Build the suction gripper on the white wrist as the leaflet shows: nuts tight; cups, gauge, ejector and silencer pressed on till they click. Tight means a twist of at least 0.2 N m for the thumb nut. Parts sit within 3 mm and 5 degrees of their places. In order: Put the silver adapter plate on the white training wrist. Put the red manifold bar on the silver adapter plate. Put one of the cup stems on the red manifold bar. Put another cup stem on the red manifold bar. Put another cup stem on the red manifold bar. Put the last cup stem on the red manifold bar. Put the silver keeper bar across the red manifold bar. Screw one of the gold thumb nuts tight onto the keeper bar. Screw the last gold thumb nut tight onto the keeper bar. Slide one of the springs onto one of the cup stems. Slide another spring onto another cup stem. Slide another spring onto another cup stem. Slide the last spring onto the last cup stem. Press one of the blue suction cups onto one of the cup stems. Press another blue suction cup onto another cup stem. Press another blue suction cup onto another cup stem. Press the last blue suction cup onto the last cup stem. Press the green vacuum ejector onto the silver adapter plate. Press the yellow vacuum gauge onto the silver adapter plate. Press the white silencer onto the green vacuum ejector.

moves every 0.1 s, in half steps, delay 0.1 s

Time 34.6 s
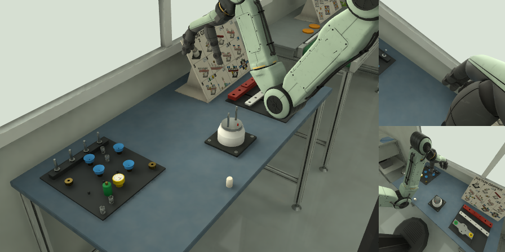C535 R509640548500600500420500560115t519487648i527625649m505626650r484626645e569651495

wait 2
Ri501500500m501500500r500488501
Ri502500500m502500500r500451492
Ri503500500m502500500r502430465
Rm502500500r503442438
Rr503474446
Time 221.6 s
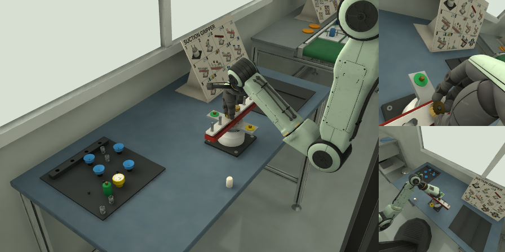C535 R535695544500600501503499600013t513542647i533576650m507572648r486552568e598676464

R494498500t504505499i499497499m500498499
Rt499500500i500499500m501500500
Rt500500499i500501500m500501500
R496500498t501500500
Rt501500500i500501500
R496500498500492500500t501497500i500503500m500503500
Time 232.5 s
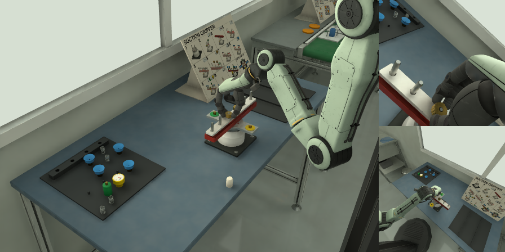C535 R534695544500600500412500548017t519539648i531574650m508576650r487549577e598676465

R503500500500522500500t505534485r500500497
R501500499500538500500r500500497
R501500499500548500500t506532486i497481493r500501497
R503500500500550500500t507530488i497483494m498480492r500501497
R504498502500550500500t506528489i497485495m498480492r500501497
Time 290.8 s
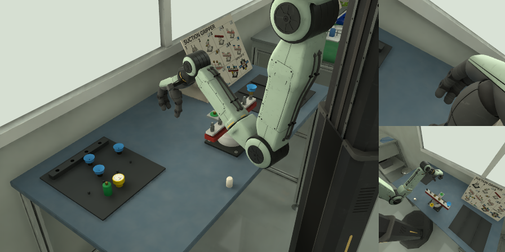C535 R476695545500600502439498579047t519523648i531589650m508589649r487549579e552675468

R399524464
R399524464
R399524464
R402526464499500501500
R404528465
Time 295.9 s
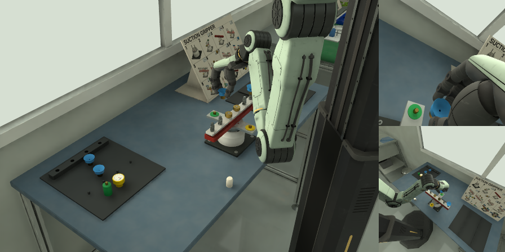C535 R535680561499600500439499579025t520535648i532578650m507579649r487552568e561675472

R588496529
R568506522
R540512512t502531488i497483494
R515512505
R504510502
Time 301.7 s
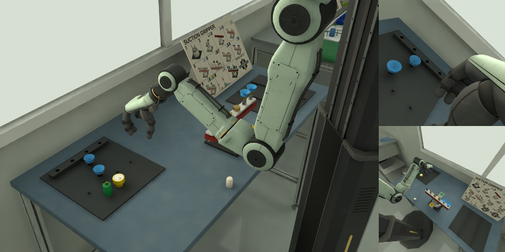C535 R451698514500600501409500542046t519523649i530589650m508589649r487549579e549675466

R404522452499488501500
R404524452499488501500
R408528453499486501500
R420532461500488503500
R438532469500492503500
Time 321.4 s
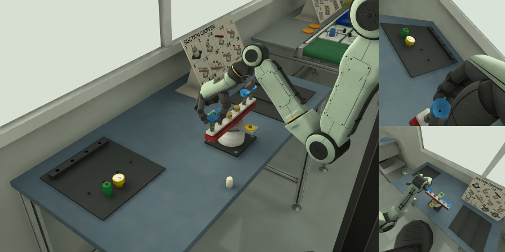C535 R518687523498600498401499512024t519533648i530577649m507577649r487552567e599675472

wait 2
R499502499
R499496499
hold
R500496500
hold
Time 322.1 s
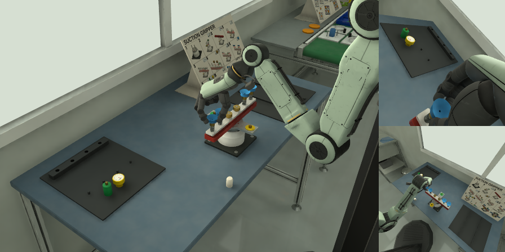C535 R518687523499600498401499512025t519533648i530577649m507577650r487552567e599675472

hold
Rt502518495i499491497m500493497
R500498500t500501500i500500501m500499500
Rt500499500i500501500m500501500
hold
Rt500500499i500500499m500501499
Ri500501500m500501500
Rt500496500i500505500m500505500r500500501
Rt500493500i500510500m501510500r500498505
Rt500493500i500507500m501508500r500499506
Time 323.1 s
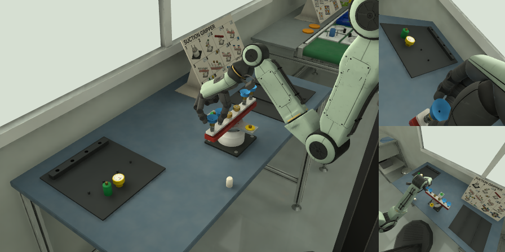C535 R518686523499600498401499512038t519527648i531584650m507584650r487551569e599675472

R500496500t500497500m501504500r500499506
R500476500r500499506
R497456497t501503500i500499500m500498500r500498506
R485452492t501505500i500496500m500495500
R468460485i500496500
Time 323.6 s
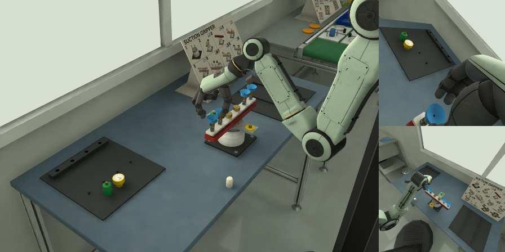C535 R516679522499600498401499512041t519526648i531586650m508586650r487549579e595675476

R445478471501500499500i500499500m500499500
R422498457t501513498i499494499m500494498r500500498
R412512452t500501500i500499500m500499500r500500501
R412522452t500504500i500497500m500497500r500500499
R413530454t499494501i501502500m500502501r500500501
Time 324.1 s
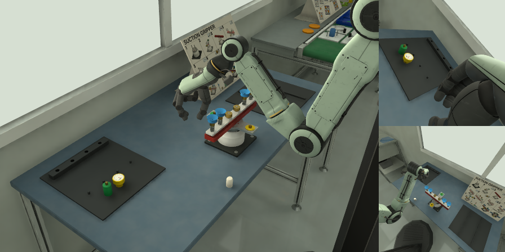C535 R496678511500600499401500512030t520533648i530582650m508582649r487549579e585673477

R415534455501502501500
R415536455
R413538454m500501500
R415538455
R418540455
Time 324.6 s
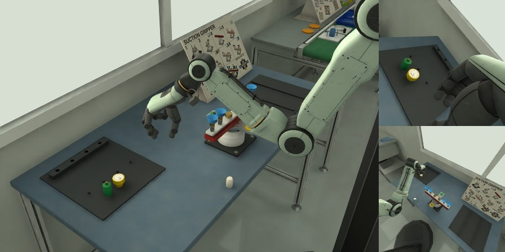C535 R472689499501600499401501513035t519529648i531583649m508583650r487549579e575670475

R416540454
R415538455
R415536455
R415534455501500501500
R415532455
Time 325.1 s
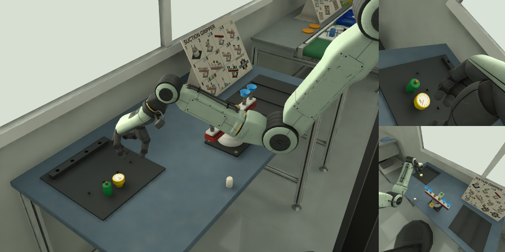C535 R449699486501600500401501513035t519529648i531583649m508583650r487549579e560664472

R418530455
R431532465
R451532474
R471528486
R489520497
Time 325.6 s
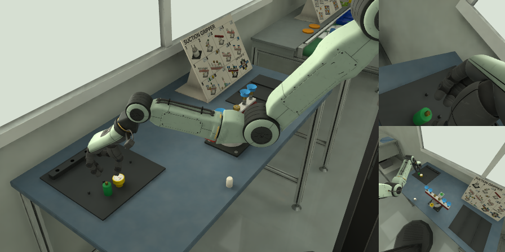C535 R432707477501600500401501513035t519529648i531583649m508583650r487549579e547656470

R499512501500498503500
hold
R501502501
hold
hold
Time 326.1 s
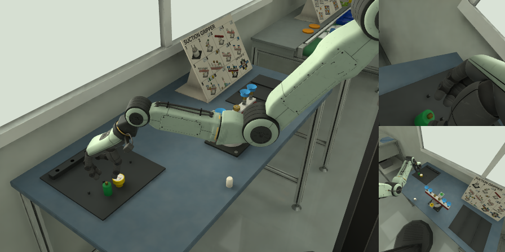C535 R432709477500600500401500512035t519529648i531583649m508583650r487549579e548657470

hold
R500514500
R500530500500502500500
R501534499
R500532500
R500532500
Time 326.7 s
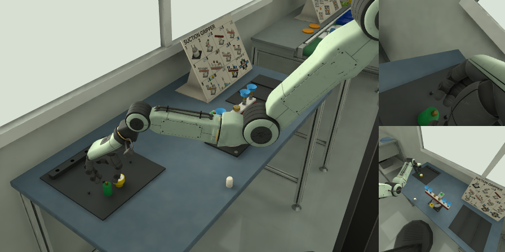C535 R432715477500600500401500513035t519529648i531583649m508583650r487549579e548657470

R500530500t500501500m500499500
R500522500501500501500t500505500i500497500m500495500
R500514500t500508500i500493500m500492500
R501508499t500510500i500490500m500490500
Rt500503500i500495500m500495500
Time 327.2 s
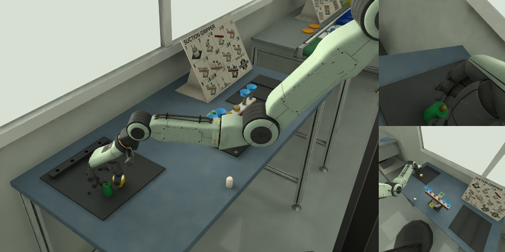C535 R432721477500600500401500513024t519535648i531578649m508577650r487549579e548657469

Rt500499500i500501500m500499500
Rt501511497i499497499m500495498r500500499
Rt502523492i498491497m499490495r500500496
Rt503531488i498486495m499485493
R500496500t503528489r500500496
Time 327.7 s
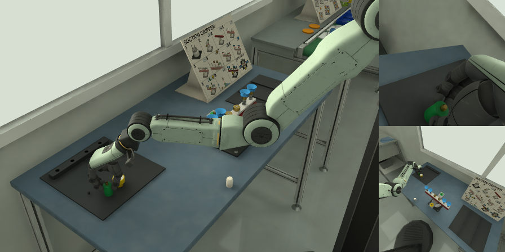C535 R432721477500600500401500513019t520538648i531576649m508575650r487549577e548657469

R500474500t503528490i498486496r500500497
R501446501t502525491i498487496m500486494r500500497
R505420506t502520493i498490497m500488495r500501497
R512406511t502523492i498488496m499487494r500501497
R523404523t502527491i497487496m499485494r500501497
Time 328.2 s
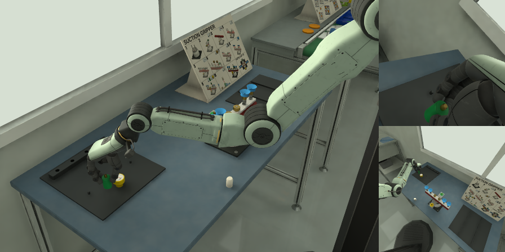C535 R433708478499600500401499513018t520538648i531575649m508575650r487549572e549658470

R538412536t503528489i498486495m499485493r500501497
R555436553500502497500
R570462566i498486495r500501498
R578482573499502499500t502528490
R579494574499502499500
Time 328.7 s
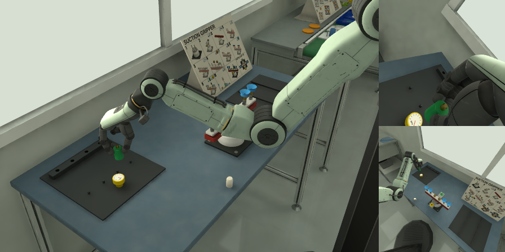C535 R447690491499600501401499514018t520538648i531575649m507575650r487551568e559663475

R581500576500502497500
R581500576500502497500
R579502574
R581502576500502497500
R583500576500504497500
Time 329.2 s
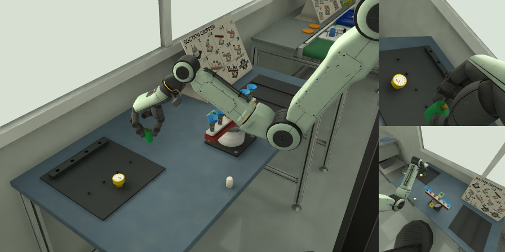C535 R469689511499600500401499515018t519538648i531575649m507575650r487551567e573669480

R581500576
R579500574
R579500574499502499500
R579500574499504499500
R581500576
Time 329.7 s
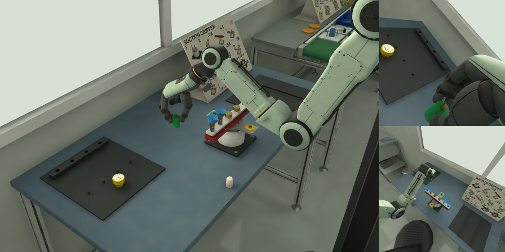C535 R491689532499600500402499518018t519538648i531575649m507575650r487551567e583671484

R582500574501502499500
R581500573
R579502574500502497500
R575506572500504497500
R564512560
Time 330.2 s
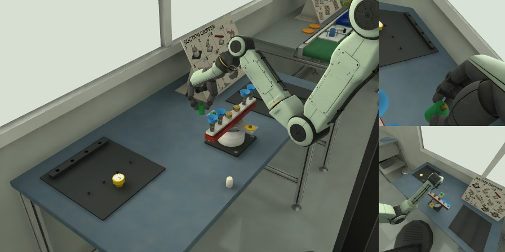C535 R514689552499600500402499520018t519538648i531575649m507575649r487551567e590671490

R550518544
R528520526
R511518509
R501510501
hold
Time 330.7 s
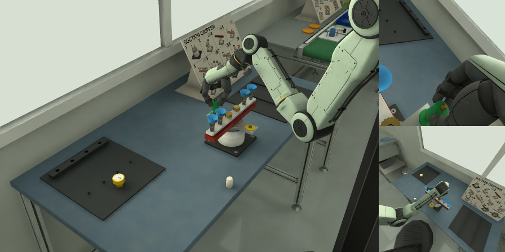C535 R523694561500600500402500520018t519538648i531575649m507575649r487551567e592671491

hold
hold
R501502501500502503500
R501508501501502507500
R500512500
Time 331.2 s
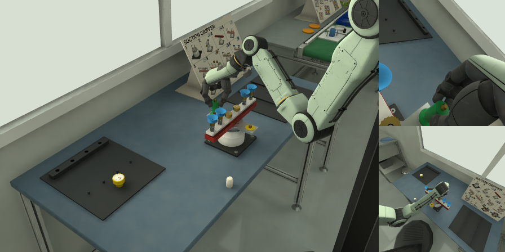C535 R523695561498600500402498521018t519538648i531575649m507575649r487551567e593671490

R500514500
R500516500
R500516500
R500512500
R500510500
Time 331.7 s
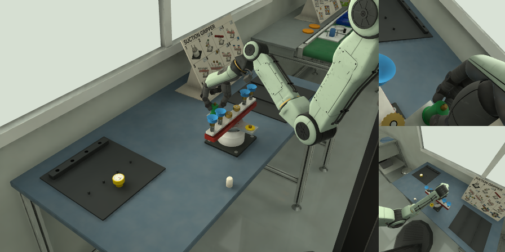C535 R523698561497600501402497521018t519538648i531575649m507575649r487551567e594672489

hold
hold
R500502500
R501496499
R501496499
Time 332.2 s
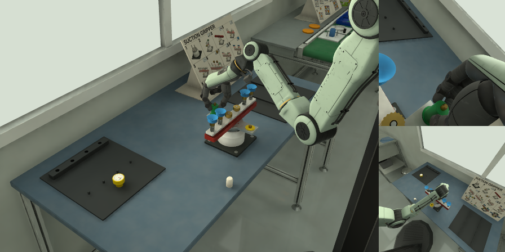C535 R523698561497600501402497521018t519538648i531575649m507575649r487551567e593672489

R500496500t502524492i498487496m500487495r500501500
Rt502526490m500486494
Rt502528490i497486495m500485494
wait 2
Rt501514496i499492498m500492497
R501498499t500501500i501500500m500500499
Rt500499500m500501500
Ri500501500
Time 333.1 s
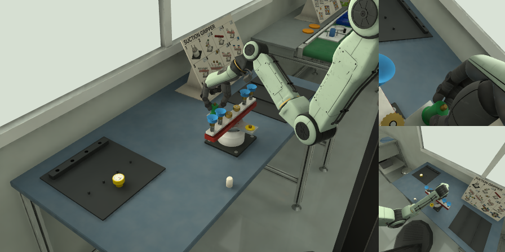C535 R523698562497600501402497521020t519537648i531576650m508576650r487552567e593672489

Rm500500499
Rt500499500i499501500m500501500
Rt500495500i500505500m500505500r500500501
R500498500t500493500i500506500m500506500r500498505
Rt500496500r500499506
R500496500i500501500m500501500r500499506
R500476500r500499506
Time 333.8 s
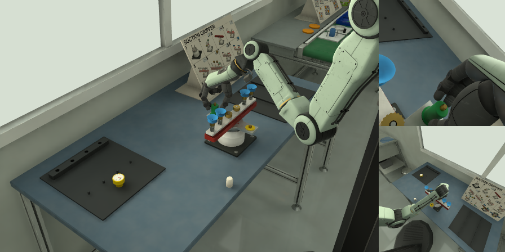C535 R523698561497600501402497521034t519530648i531583650m508583650r487551573e593672489

R499452499t500498500i500501500m500501500r500498505
R491444492t500494500i500505500m500505500r500498504
R478448482t500493500i500506500m500506500
R457464461m500505500
R434480441
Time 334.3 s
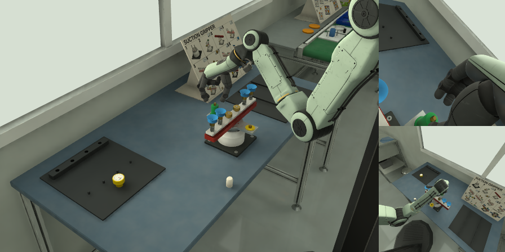C535 R519686558497600501402497522044t519524648i531588650m508588650r487548579e590671491

R423492432499498499500
R422500430
R422504430
R423506432
R423510432
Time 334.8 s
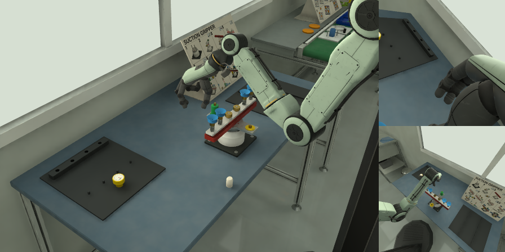C535 R498685539498600500402498521047t519523648i531589650m508589650r487548579e583671486

R425512430500500500500
R425514430
R423518432
R423522432
R425524433
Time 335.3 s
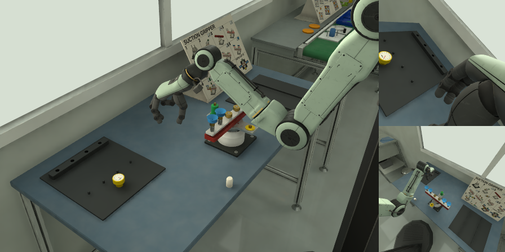C535 R477689520499600500402499521047t519523648i531589650m508589650r487548579e574669481

R425526433500500500500
R427528433
R426530435
R426532435
R427534436
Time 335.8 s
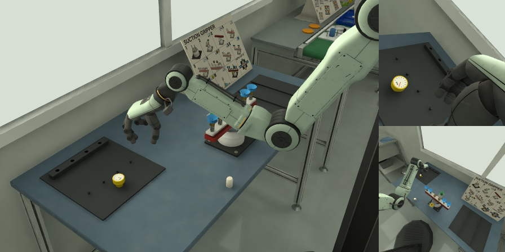C535 R456697502500600500402500521047t519523648i531589650m508589650r487548579e563665476

R433538439
R444542448500500500500
R457540461
R474532477
R491524492
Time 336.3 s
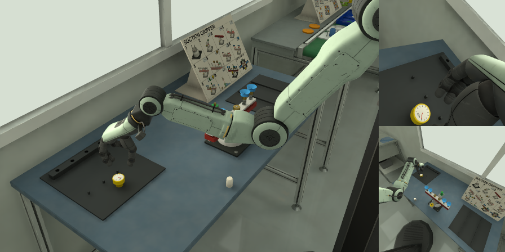C535 R440707487501600500402501521047t519523648i531589650m508589650r487548579e554661472

hold
hold
hold
R500502500
R500504500
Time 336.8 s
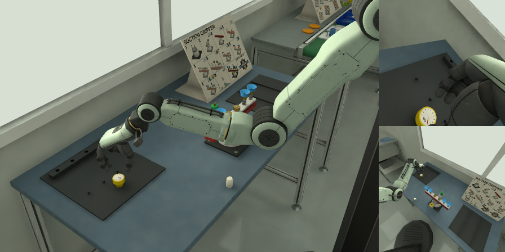C535 R439709487500600500402500521047t519523648i531589650m508589650r487548579e554661472

R500520500
R500538500499500501500
R500550500
R500550500t500502500i500498500m500498500
R500536500t500505500i500495500m500494500
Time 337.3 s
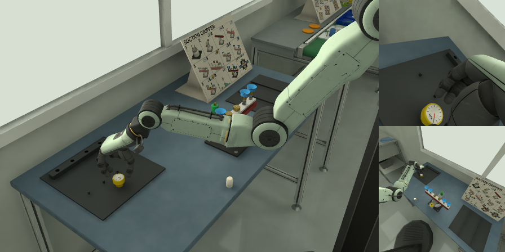C535 R439718487500600500402500521047t519523648i531589650m508589650r487548579e555661472

R500518500t500508500i500492500m500491500
R500508500t500505500i500495500m500494500
Rt500503500i500495500m500494500
Rt501504499i499498499m500497498
Rt502516496i499492498m500492497r500501497
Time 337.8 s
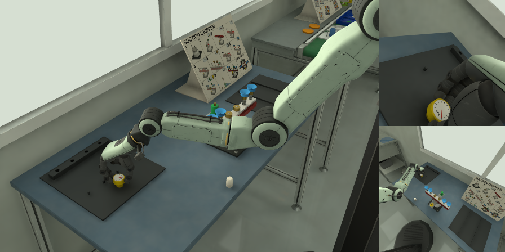C535 R439722487500600500402500521034t519528649i531581650m508581651r487548579e555661472

Rt503528492i498488497m499487495r500500496
Rt503530491i498486497m499486495
R501496499t503530491i498485496m499485495r500500497
R504478502m500484494r500500497
R508456506t502530490r500500497
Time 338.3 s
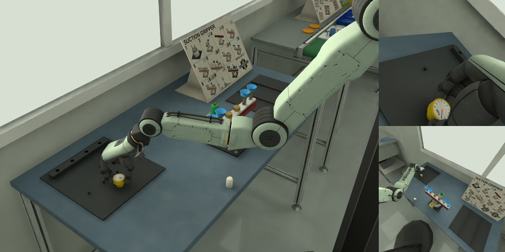C535 R440722487500600500402500521030t520531648i531580650m507581650r487549574e556662472

R526436514500500503500t502529491m500485495r500501497
R547426523501500504500t502528491i498486496m500486495r500501497
R565424531501500504500
R572428535501500504500t502526492i498487496r500501497
R576434537501500504500t501525493i498488497m499487495
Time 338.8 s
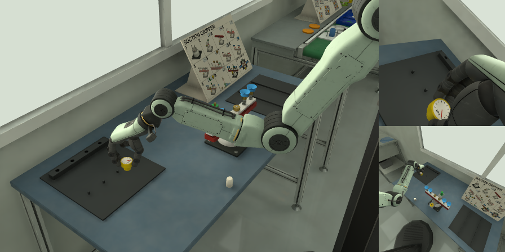C535 R451703492495600501402495521030t520531648i531580650m508581650r487549570e568668473

R577436536501500504500t501524493r500501498
R580438536501500504500r500502499
R582438535t501523493
R583440533501500501500
R584442535501500501500m500488496
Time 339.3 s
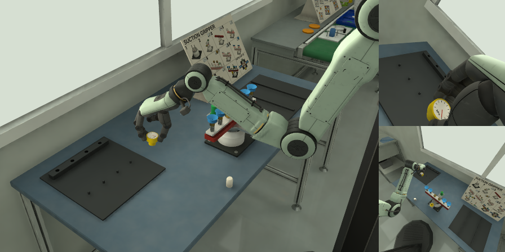C535 R473685502490599502403490521031t519531648i531580650m507581650r487552567e581672473

R586444536500500500500
R587448535t502524493m500487495
R589454534
R591458534
R594468537
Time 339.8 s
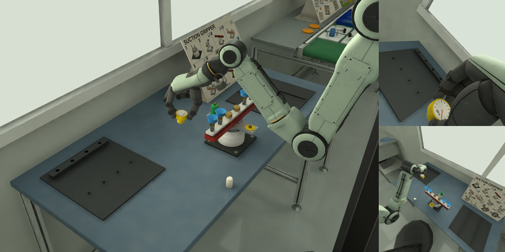C535 R497671511488599502403488521031t519531648i531580650m508581650r487552567e590674475

R597476540
R598488541500500494500
R597496543499500493500
R595508544498500491500
R595520547499500490500
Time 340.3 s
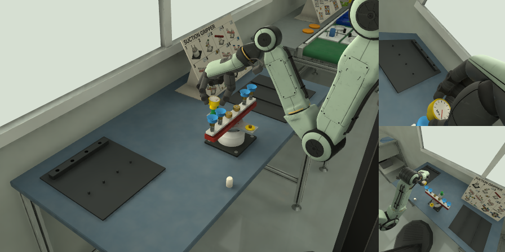C535 R524666522490599502403490521031t519531648i531580650m508581650r487552567e599675475

R592532547499500490500
R585544545498500491500
R577556541498500491500
R567568539499500490500
R549574528
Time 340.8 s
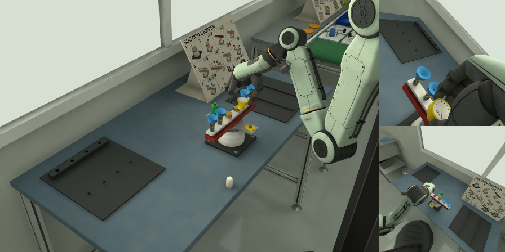C535 R548678534497600500402497520031t519531648i531580650m508581650r487552567e605676470

R533574519500502494500
R518564511
R507548505
R501524501
R500506500
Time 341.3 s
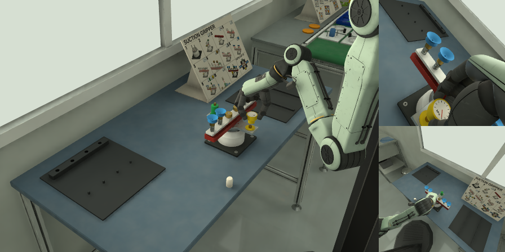C535 R554694538500600500402500521031t519531648i531580650m508581650r487552567e607676463

Rt501524493
hold
R500502500
R500506503499498501500
R500510506
R498512504499500501500
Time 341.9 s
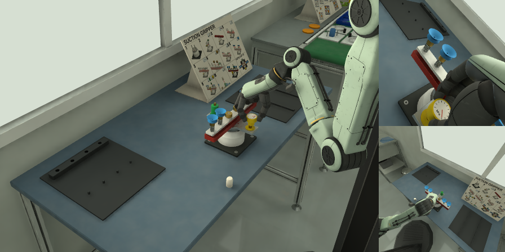C535 R554696538499600499402500520031t519531648i531580650m508581650r487552567e607676463

R499514501
R501516499
R501516499
R500512500
R500510500
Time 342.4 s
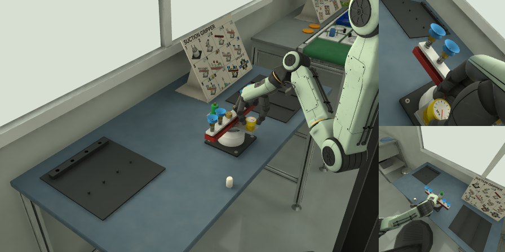C535 R554699538499600499402499521031t519531648i531580650m508581650r487552567e608676462

R500510500
hold
Rt501525492i498487496
hold
Rt501526492
R503502500t501529491i498486496m500486495
R503496500t502530491m500485495
R500496500
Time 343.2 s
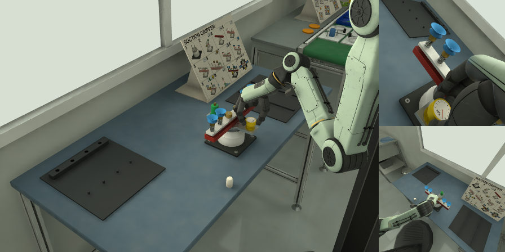C535 R554699538499600499402499521030t519531648i531580650m508581650r487552567e608676462

hold
Rt501528491
Rt501526492i498486496m500486495
Rt501525492i499487496
Rt501525493m500487495
Rt501519495i499491497m500490496
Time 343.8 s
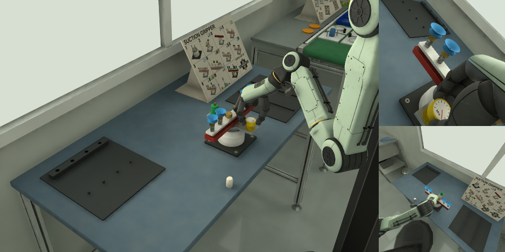C535 R554699538499600499402499521032t519530648i532581650m508581650r487552567e608676462

Rt500506499i499497499m500496499
R501498499t500499500i499500500m499500500
Ri499501500m500501500
hold
Rt500499500i500501500m500501500
Rt500497500i500503500m500502500
Rt500494500i500506500m500506499r500498503
Rt500496500r500497507
Ri500503500m500503500r500497508
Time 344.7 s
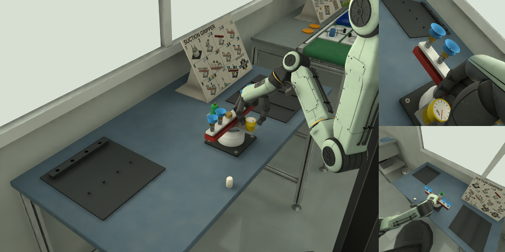C535 R554699538499600499402499521043t519525648i531587650m508587650r487551569e608676462

R500496500t501500500r500499507
R500476500m500499500r500500505
R499454499500498500500t501502500i500498500m500498500r500500504
R494440484500492503500t500504500i500495500m500495500
R486436467501482507500t500504500i500495500m500495500
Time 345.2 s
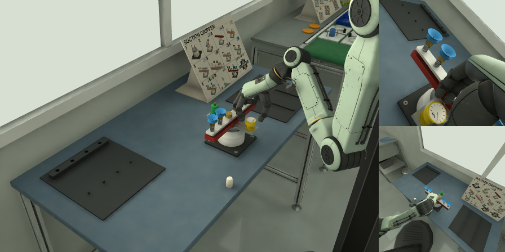C535 R554692538499600499402499519043t520525648i531587650m508588650r487549579e607676465

R482448452501474510500t500504500i500495500m500495500
R478466442501470513500t500503500i500496500m500496500
R474488438498468513500t500503500
R474504438498466510500t500501500
R474522438498464507500t501510498i499495499m500494498r500500498
